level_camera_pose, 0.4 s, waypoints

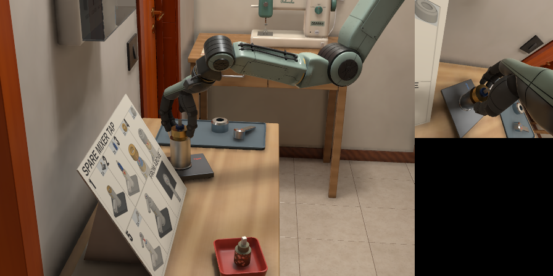R -72 657 1551, 0 100 1, -73 0 68, 51, tips 19 20 149, 31 90 150, 8 91 150, -13 50 72. Base. Camera 790, 0 41 91, 100 0 0
R482664638500600501427500568051t500500500i500500500m500500500r500500500 B500500500

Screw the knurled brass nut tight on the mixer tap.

R482664638500600500402500520050m500501500r500498508
